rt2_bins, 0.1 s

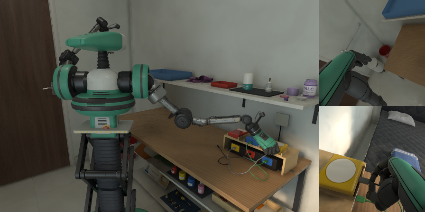R -101 -880 108, 21 -33 -92, -86 -51 -1, 0, tips 17 38 106, 20 53 108, 7 44 63, -10 42 56, -22 42 51. L 482 79 626, 0 0 -100, -100 0 0, 96, tips 15 12 123, 21 -106 124, 4 -106 125, -13 -107 122, -28 -104 102. Base. Camera -1097 -320 636, 97 2 -26, 2 -100 -1

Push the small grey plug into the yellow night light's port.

0 127 129 128 128 128 128 255 128 127 128 128 129 128 128 128 128 128 128 128 128 128 129 128 128 128 128 128 128 0 128 128 128 128 128 128 128 128 128 128 128 128 128 128 128 128 128 128
